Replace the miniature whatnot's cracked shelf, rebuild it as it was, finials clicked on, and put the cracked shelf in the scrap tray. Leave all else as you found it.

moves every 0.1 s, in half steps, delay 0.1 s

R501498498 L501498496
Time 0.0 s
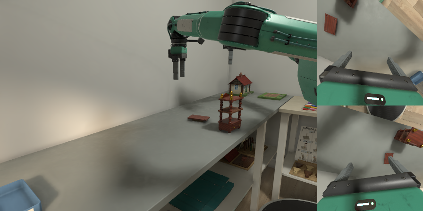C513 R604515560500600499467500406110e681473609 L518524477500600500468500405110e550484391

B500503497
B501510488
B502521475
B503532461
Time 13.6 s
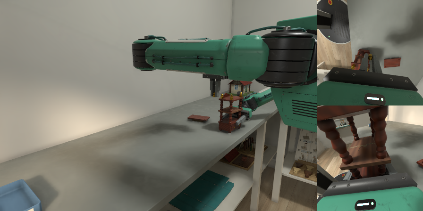C513 R583584496427526437435501576072e706527529 L560550486500600500435500576013e486500431

L482602485e488552481
L489600489e494552487
L495600492e497552490
L498594495
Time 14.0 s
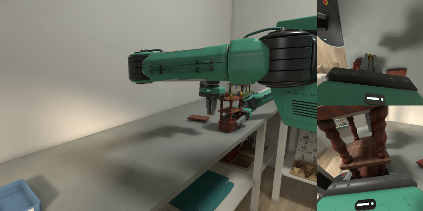C513 R583584496427526437435501576072e706527529 L556574483500600500435500576013e483513426

L499588497
L501570498
L503548499
L500526500
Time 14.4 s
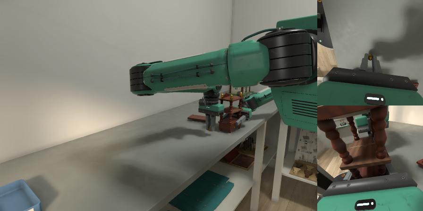C513 R583584496427526437435501576072e706527529 L556591483500600500435500576013e485522426

L500514500
hold
hold
L501502498501500498513
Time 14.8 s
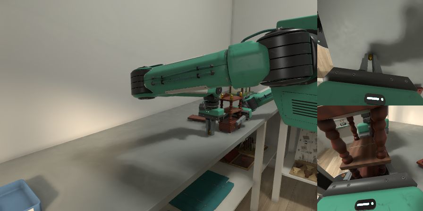C513 R583584496427526437435501576072e706527529 L556593483500600500435500576013e485522426

hold
hold
hold
L498484499
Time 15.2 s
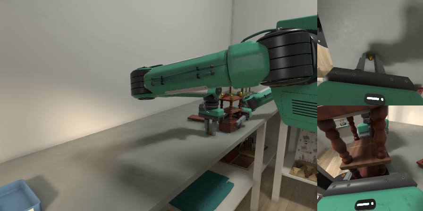C513 R583584496427526437435501576072e706527529 L556593483501600500435500576026e485523425

L498456499
L501426498e496458505
L501406498e494446504
L502394501
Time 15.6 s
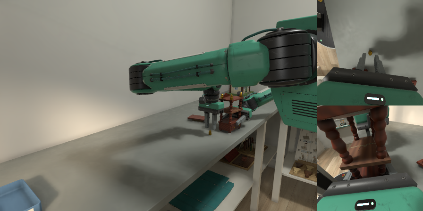C513 R583584496427525437435501576072e706527529 L556583483501600500435500576026e484518425

L506392502
L514392503
L521394508
L529396513e521442529
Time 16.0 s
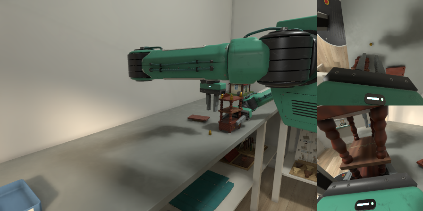C513 R583584496427525437435501576072e706527529 L558561484501600500435500576026e483507427

L537402516e531440537
L552414522499500502500
L570432529
L587456537
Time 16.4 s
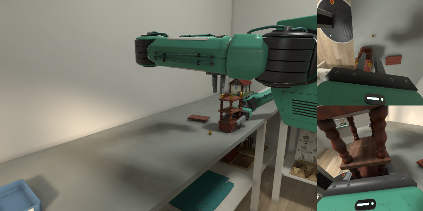C513 R583584496427525437435501576072e706527529 L567542488500600500435500576026e489495434

L594478540
L600492542
L600498542e586492567
L585514536e574502553
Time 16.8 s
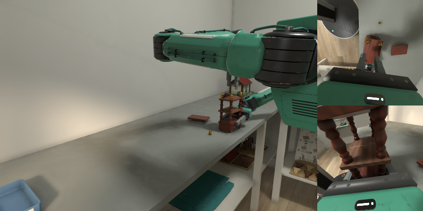C513 R583584496427525437435501576072e706527529 L589537498500600499435500576026e509490452

L559540524e551518536
L532560512
L512564502
L501548498
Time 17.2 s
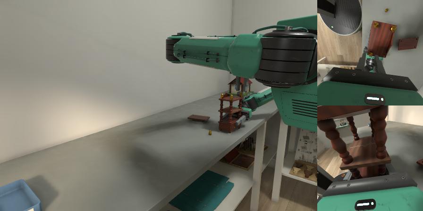C513 R583584496427526437435501576072e706527529 L598546502500600500435500576026e516493457

L499526497
hold
L499502497
hold
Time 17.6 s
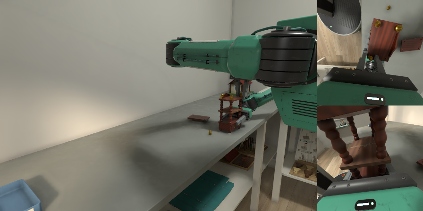C513 R583584496427525437435501576072e706527529 L598551502500600500435500576026e516498458

hold
hold
L499498497500500500474
hold
hold
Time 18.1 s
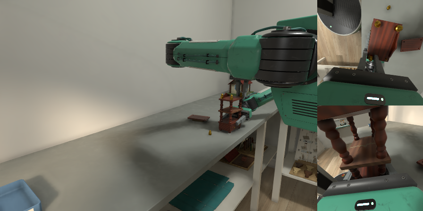C513 R583584496427525437435501576072e706527529 L598552502500600500435500576013e516498458

hold
L501474498
L499428497
L481408489
L450434473e455462466
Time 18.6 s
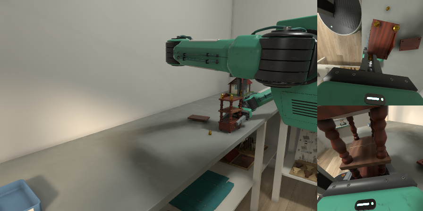C513 R583584496427526437435501576072e706527529 L598542501500600500435500576013e515492457

L421468460
L406488454
L405504451
L407520452
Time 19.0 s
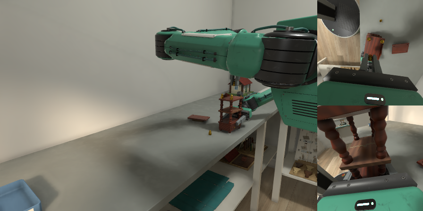C513 R583584496427526437435501576072e706527529 L584536495500600500435500576013e504490448

L412538454
L421556460
L435574467e452542446
L450588475e462544454
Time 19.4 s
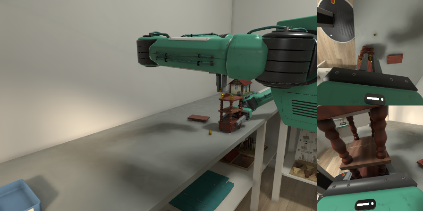C513 R583584496427526437434501576072e706526529 L564546485500600500435500576013e487498432

L459596478500498500500
L463598480
L462596481
L463598480
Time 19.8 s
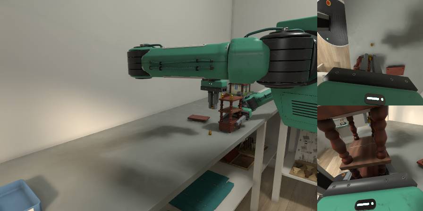C513 R583584496427526437434501576072e706527529 L557563481500600500434500575013e483506425

L470596482
L479590488e493544478
L488578493e498532489
L493562495e502528494
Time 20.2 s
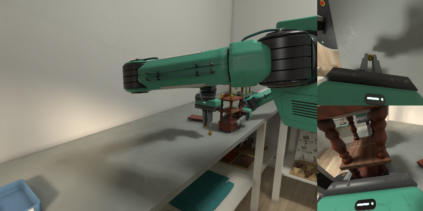C513 R583584496427526437434501576072e706526529 L550583478500600500434500575013e480517419

L499540497
L500520500
hold
L500500500
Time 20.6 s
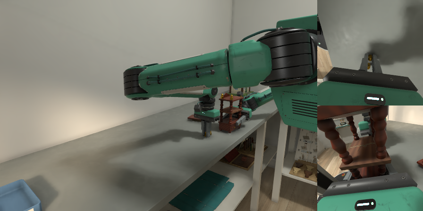C513 R583584496427526437434501575072e706526529 L549593477500600500434500575013e480521418

hold
L501500498
hold
L501500498500500500513
hold
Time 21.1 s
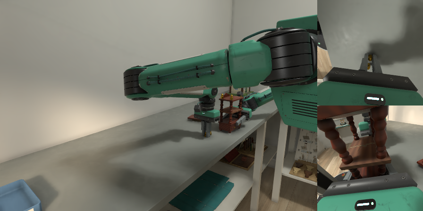C513 R583584496427526437434501575072e706526529 L549593478500600500434500575016e480522418

hold
hold
L500484500
L500456500
L500428500
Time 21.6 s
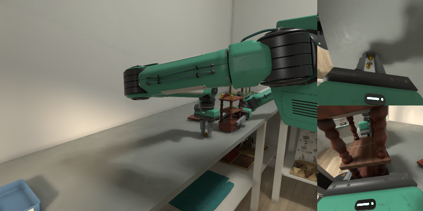C513 R583584496427526437434501576072e706526529 L549590478500600500434500575026e480520418

L504408501
L511398506
L518396513e508442524
L525398518
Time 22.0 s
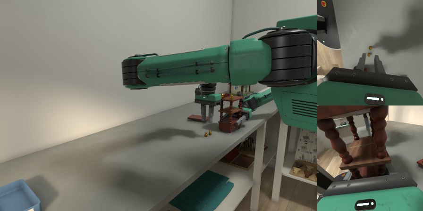C513 R583584496427526437434501576072e706527529 L551572479500600500434500575026e479513419

L529400524
L533402525
L533404525
L543416533
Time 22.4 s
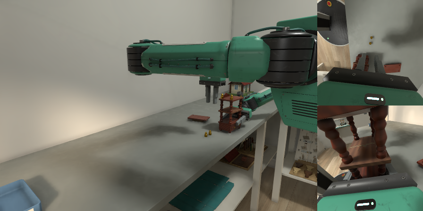C513 R583584496427526437435501576072e706527529 L558549484500600500434500575026e485499428

L558438545e551460562
L565474550
L557510543
L539538527
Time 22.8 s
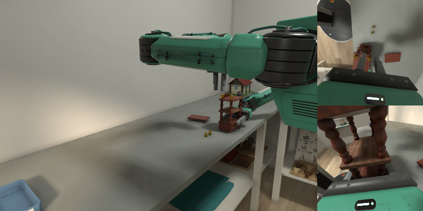C513 R583584496427526437435501576072e706527529 L569542493500600500434500575026e492494438

L517552513
L502546501
L499526497
L499508497
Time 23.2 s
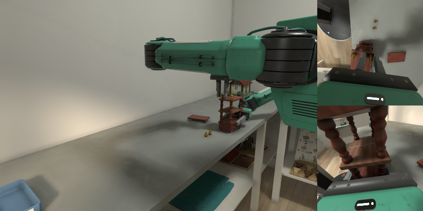C513 R583584496427526437435501576072e706527529 L572551496500600500434500575026e497499443

hold
hold
hold
L501500498500500500474
hold
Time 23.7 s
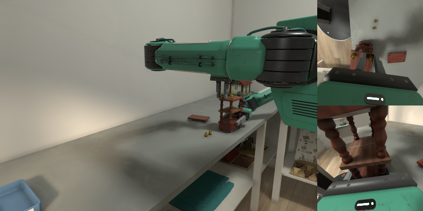C513 R583584496427526437435501576072e706527529 L572552496500600500434500575026e496499443

hold
L499498497
L499474497
L499430497
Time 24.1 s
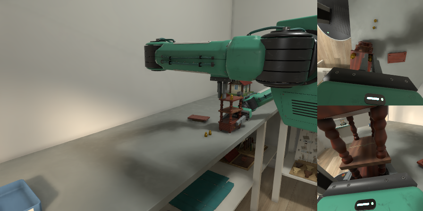C513 R583584496427526436434501575072e706527529 L572552496500600500434501575013e496499443

L484412485e489450483
L458446463
L440502450
L437552451
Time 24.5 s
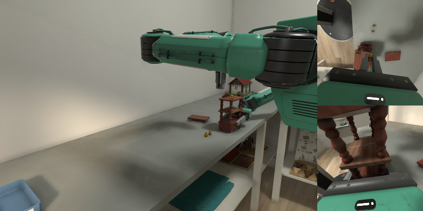C513 R583584496427526436434501576072e706527529 L567539491500600500434500575013e493492439

L443582453
L449590455
L449590455500502500500
L446590456e464546437
